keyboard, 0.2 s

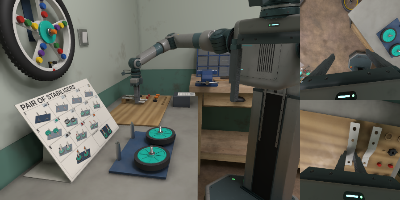R -104 409 1321, 0 100 0, 23 0 97, 28. L 243 138 403, 0 100 0, -72 0 70, 128. Base. Camera 442, -1 29 96, 100 4 0

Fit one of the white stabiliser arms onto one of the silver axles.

R> d1 r39 s11 x27
